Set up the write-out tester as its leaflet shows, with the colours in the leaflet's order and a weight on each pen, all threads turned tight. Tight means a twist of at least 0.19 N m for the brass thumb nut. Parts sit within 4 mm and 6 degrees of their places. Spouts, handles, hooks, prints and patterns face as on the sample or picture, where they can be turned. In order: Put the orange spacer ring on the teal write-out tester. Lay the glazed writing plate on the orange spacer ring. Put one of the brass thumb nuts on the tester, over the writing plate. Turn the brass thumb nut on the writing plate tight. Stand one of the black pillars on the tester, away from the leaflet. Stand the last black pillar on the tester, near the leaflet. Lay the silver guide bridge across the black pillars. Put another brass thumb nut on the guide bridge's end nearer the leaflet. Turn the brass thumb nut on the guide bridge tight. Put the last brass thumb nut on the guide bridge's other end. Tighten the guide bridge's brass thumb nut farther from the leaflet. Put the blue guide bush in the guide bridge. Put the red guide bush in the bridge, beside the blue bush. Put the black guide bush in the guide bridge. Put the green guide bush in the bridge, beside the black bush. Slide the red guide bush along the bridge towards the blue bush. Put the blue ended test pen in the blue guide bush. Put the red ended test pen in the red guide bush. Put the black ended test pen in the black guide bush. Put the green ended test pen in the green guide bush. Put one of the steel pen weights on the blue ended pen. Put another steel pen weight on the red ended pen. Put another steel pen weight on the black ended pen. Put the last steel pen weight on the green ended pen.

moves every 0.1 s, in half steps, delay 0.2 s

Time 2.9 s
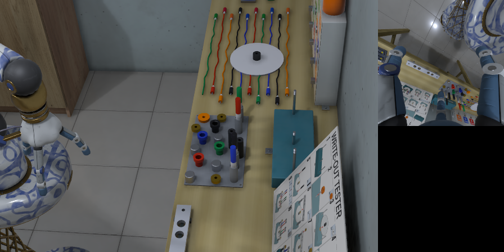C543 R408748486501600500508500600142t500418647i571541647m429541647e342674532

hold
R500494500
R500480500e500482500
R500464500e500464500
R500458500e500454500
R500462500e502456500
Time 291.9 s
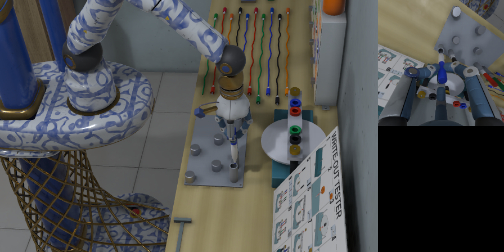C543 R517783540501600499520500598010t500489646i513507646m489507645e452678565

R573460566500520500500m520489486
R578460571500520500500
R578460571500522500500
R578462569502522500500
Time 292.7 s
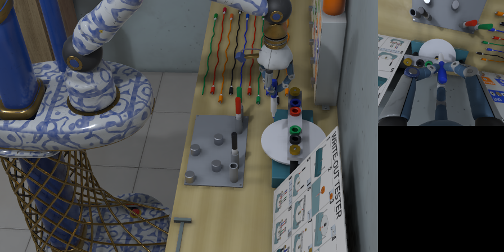C543 R548766569500600500548500588010t500489645i513507646m489507645e469686576

R558486551500514498500
R543500538500510498500
R528514525502508500500
R515520511
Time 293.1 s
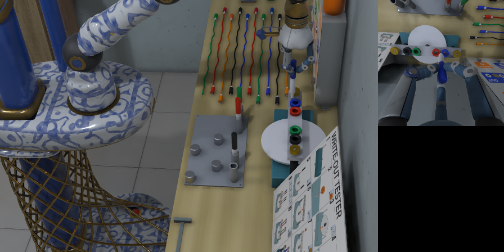C543 R561763580500600499558500582010t500489645i513507646m489507645e479696582

R505518503500502498500
R500510500500500498500
R498506500
Rt500515492i478489486m520489487
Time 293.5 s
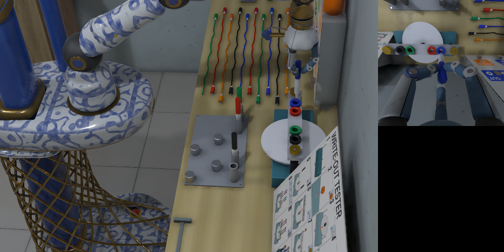C543 R563767582501600500560500580010t500489645i513507646m489507645e481699583

hold
hold
R500502498502500500500
R497504495504500501500
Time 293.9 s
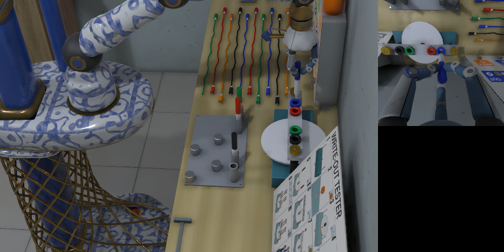C543 R562767582501600500559500580010t500489646i513507646m489507645e481699583

R497508495505500503500
R500510498
R500510500
R498510500
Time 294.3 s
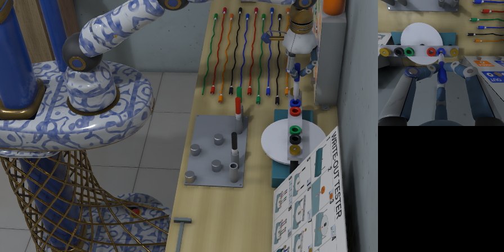C543 R562769581499600502559498580010t500489646i513507646m489507645e482700581

R500510498
R500510500
R500510500
R500510500
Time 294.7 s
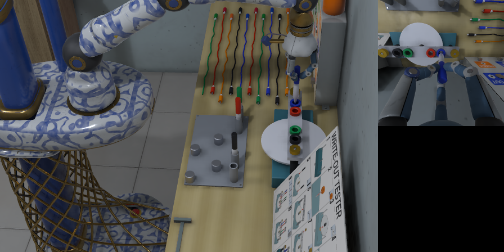C543 R562771581499600502559498580010t500489646i513507646m489507645e482700581

R500510500
R500510500
R500508500
R500510500
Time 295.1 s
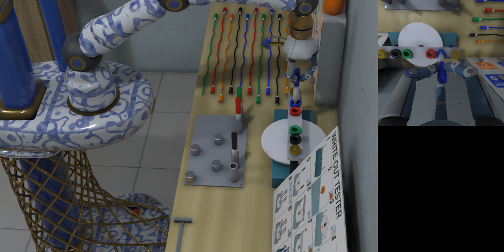C543 R562773582499600502559498580010t500489646i513507646m489507645e482700581

R500508500
hold
hold
hold
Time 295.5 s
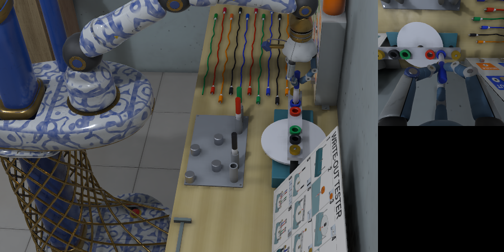C543 R562775581499600502559498580010t500489646i513507646m489507645e482701581

R498508500
R498518500
R500524500
R500524500i477489485
R500526500
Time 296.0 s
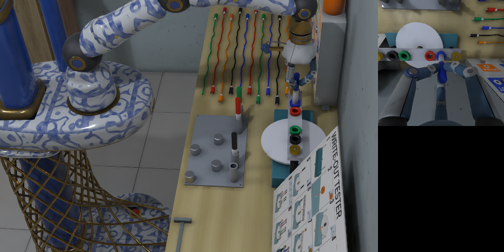C543 R562778582499600502559498580010t500489646i513507646m489507645e483701581

R500526500
R500526500
R498526500
R498522500
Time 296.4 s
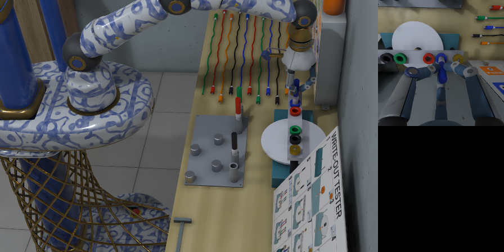C543 R562784582499600502559499580010t500489646i513507645m489507645e484703581

R500516500
R500510500
R500504500
hold
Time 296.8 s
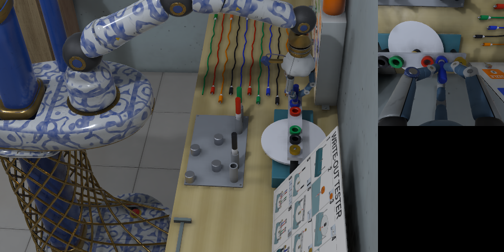C543 R562788582499600502559498580010t500489646i513507645m489507645e484704581

hold
Rt500508496i488494493m511495494
Rt500499500i499500500m501500500
Ri501500500m499500500
Rt500498500i501501500m499500500
Rt500498500i501501500m499501500
Rt500498500i502501500m498501500
Rt500493500i506503500m494503500
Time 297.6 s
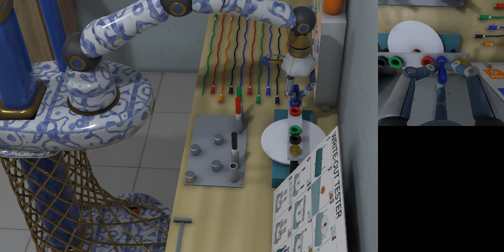C543 R562788582499600502559498580015t500486646i515509646m487508646e484704581

Rt500493500i505503500
Ri503502501m496502501
Rt500497501i500500501
hold
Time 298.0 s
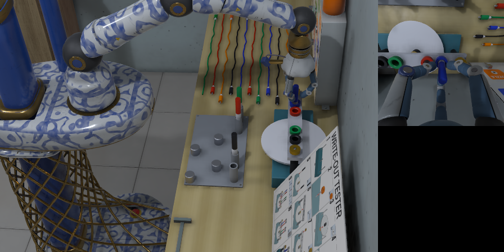C543 R562788582499600502559498580028t500479646i520511647m481511647e484704581

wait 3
R500488500
R500472500t500499500i501501500m499500500
R500454500
R498442498
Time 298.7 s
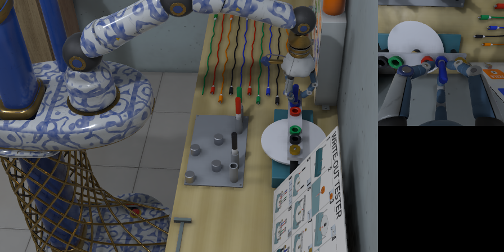C543 R562786582499600502559498580028t500478647i519511647m481511647e484703581

R486448501
R470460504
R444480508
R420498511498500500500
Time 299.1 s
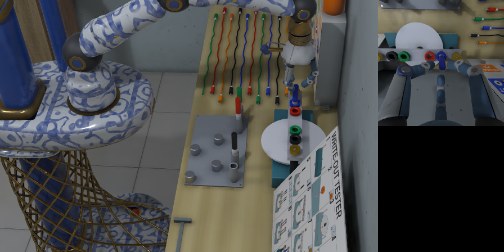C543 R560776582500600502559498580030t500477647i520512647m480511647e479697581

R407514513
R405524516498500500500
R407530515
R411532515498498500500
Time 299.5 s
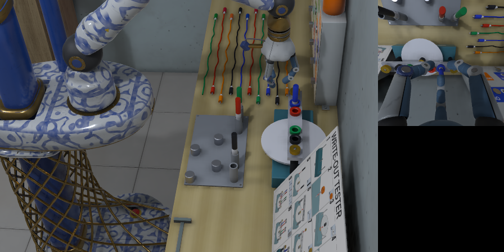C543 R543776584500600501559499580030t500477647i520512647m480511647e466683582

R423532512
R437530509
R456528505
R474528503
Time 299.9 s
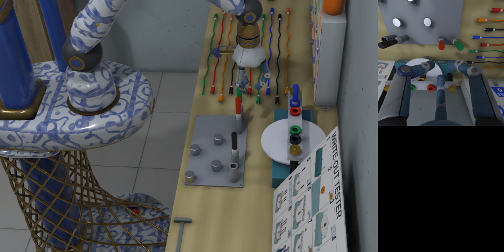C543 R526783587501600500559499581030t500477647i520512647m480511647e457676584

R488524502
R496516501
R500510500
R500506500
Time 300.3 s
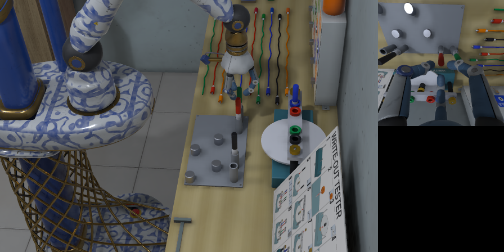C543 R521789588501600500559499581030t500477647i520512647m480511647e457676584

hold
hold
hold
R500502500
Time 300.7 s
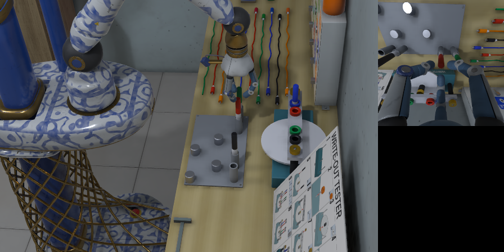C543 R521790588500600500559500581030t500477647i520512647m480511647e457676584

R500508500
R500510500
R500510500
R500510500
R500512500
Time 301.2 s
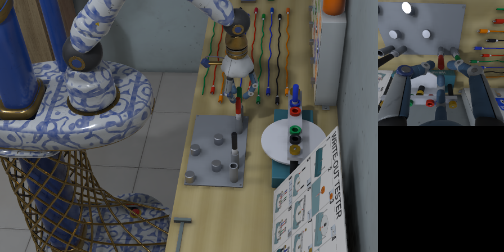C543 R521792588500600500559500581030t500477647i520512647m480511647e458677584

R500512500
R500512500
R500510500
R500510500
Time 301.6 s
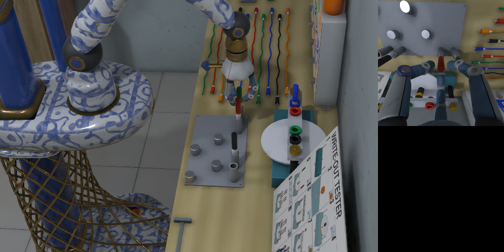C543 R521794588500600500559500581030t500477647i520512647m480511647e460678584

R500510500
R500512500
R500512498
R500510498
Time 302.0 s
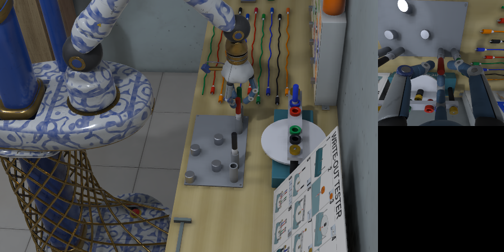C543 R521797588500600500559500581030t500477647i520512647m480511647e461679584

R500510500
R500512500
R500512500
R500510500
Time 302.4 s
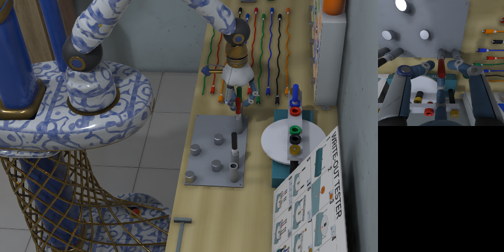C543 R521799588500600500559500581030t500477647i520512647m480511647e463680583

R500508500
hold
hold
Rt500504500i497498500m503499500
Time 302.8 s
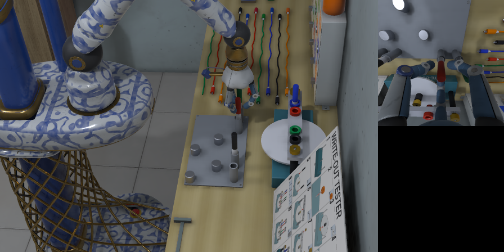C543 R521801588500600500559500581030t500477647i520512647m480511647e464681583

Rt500506500i495497500m505497500
Rt500506500
Rt500506500i495497500m505497500
Rt500506500i495497500m505497500
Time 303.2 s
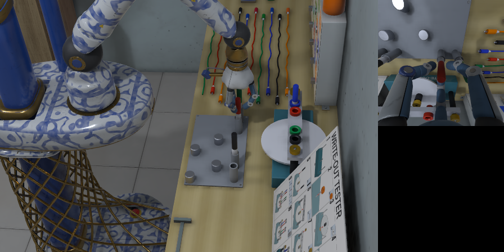C543 R521801588500600500559500581021t500482647i516509647m484509647e464681583

Rt500506500i495497500m505497500
Ri497498500m503498500
Rt500507496i491494494m509495494
Rt500513492i482490488m518490488
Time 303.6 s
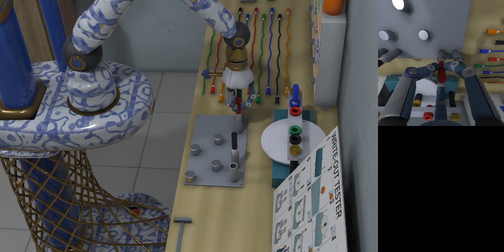C543 R521801588500600500559500581013t500487648i513508648m487507648e464681583

Rt500518489i476486483m523487483
Ri477487484
Rm522488485
hold
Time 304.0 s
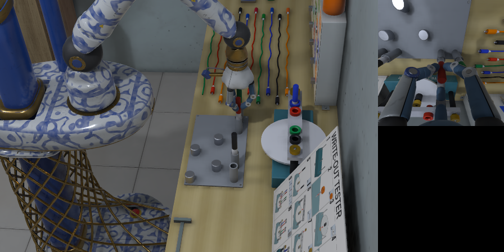C543 R521801588500600500559500581010t500488646i512507646m489506646e464681583

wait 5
R500488500
R500472500
R500452500
R500438500
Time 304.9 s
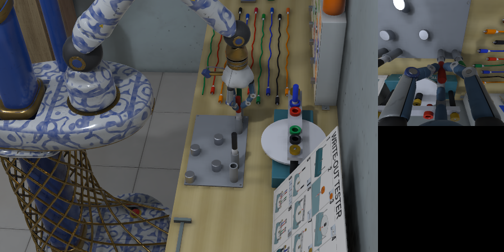C543 R521799588500600500559500581010t500488646i512507646m489507646e462680583

R500440500
R504450499500498500500
R519458494500496500500
R536460486500494500500
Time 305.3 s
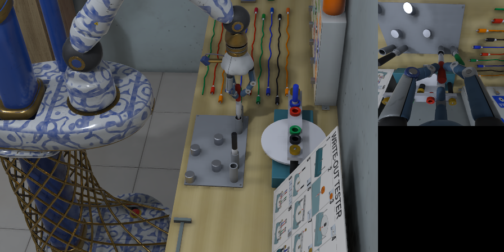C543 R521787588501600500558499581010t500488646i512507646m489507646e456675584

R557458478500492500500
R576454472500490500500i477488484
R584454470500488500500
R585456468500488500500
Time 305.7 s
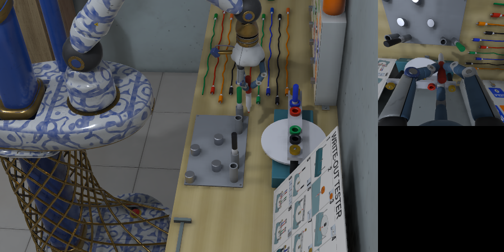C543 R532777583501600500554499584010t500488646i512507646m489507646e460678582

R585458468500490500500
R582460471500490498500
R572468475500490498500
R561476477498492498500
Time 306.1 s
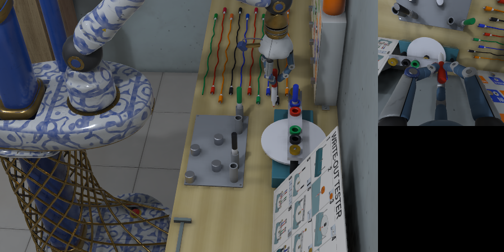C543 R550768577500600500546500589010t500488646i512507646m489507646e471688579

R545490482
R530504489500496498500
R515512495
R506512499
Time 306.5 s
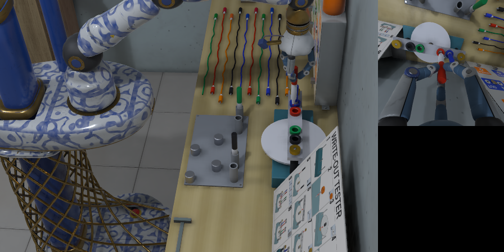C543 R560765573500600500542500591010t500488646i512507646m489507646e479697578

R502510500
R500506500
hold
hold
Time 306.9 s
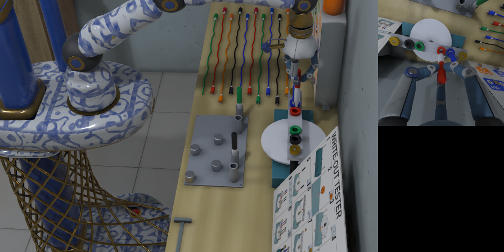C543 R561767573501600500542500591010t500488646i512507646m489507646e480698578

hold
R498502500
R498504498502500502500
R498506498i476489484
R498508498
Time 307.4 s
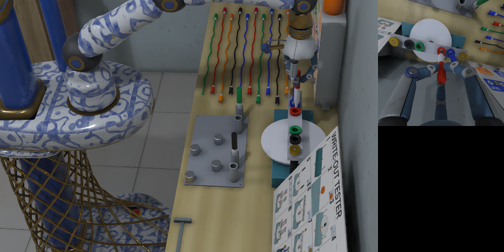C543 R561768573501600500542499591010t500488646i512507646m489507646e480698577

R498510500
R500510500
R500510500500500502500
R500510500
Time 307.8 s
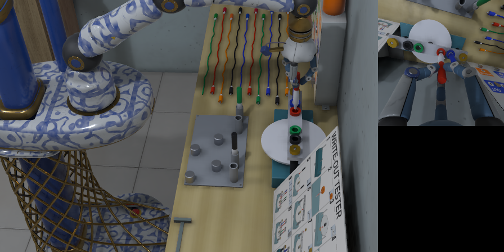C543 R561770573500600501542499591010t500489646i512507646m489507646e480698577

R500508500
R500508500
R500510500
R500510500
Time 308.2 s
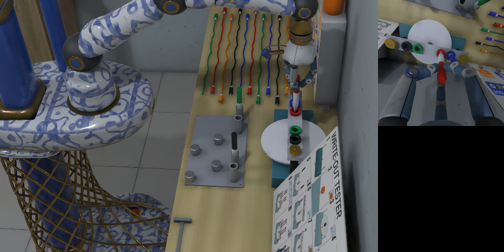C543 R561772573500600501542499591010t500489646i512507646m489507646e481699577

R498510500
R498510500
R500508498
hold
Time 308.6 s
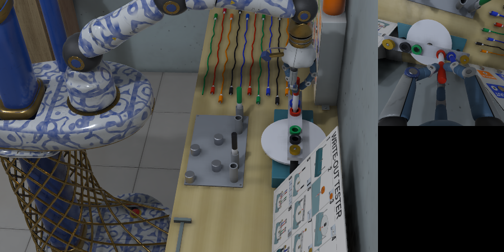C543 R561774573500600501542499591010t500489646i512507646m489507646e481700577

R500500500
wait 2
R500508500
R500518500
R500524500
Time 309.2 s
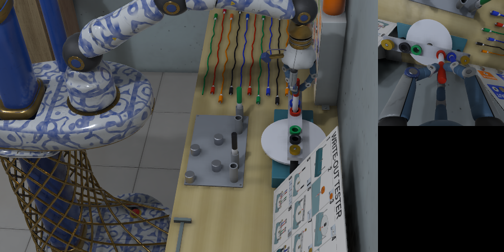C543 R561775573500600501542499591010t500489646i512507646m489507646e481700577

R500526500
R500526500
R500526500
R500526500
